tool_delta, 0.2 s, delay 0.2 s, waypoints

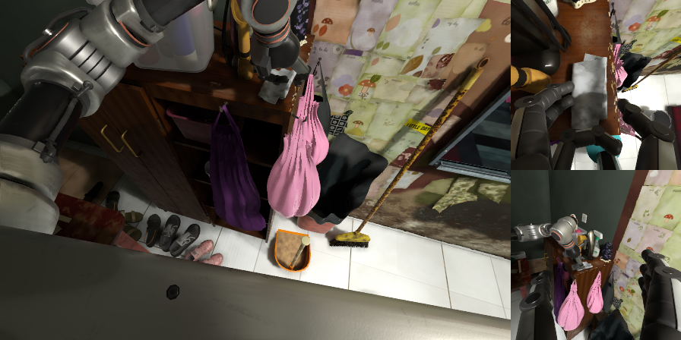R 307 53 192, -55 15 82, 77 -28 57, 126, tips 0 -75 145, 23 74 147, 0 74 147, -23 74 147. L 58 308 455, 20 87 45, 91 0 -41, 63, tips 0 41 145, 23 -39 146, 0 -39 146, -23 22 98. Base. Camera 1553, 0 84 54, 100 0 0

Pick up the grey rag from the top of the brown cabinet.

R500500500 L503496507500500500499t500499499i500500500m500500500r500500500 B499500500
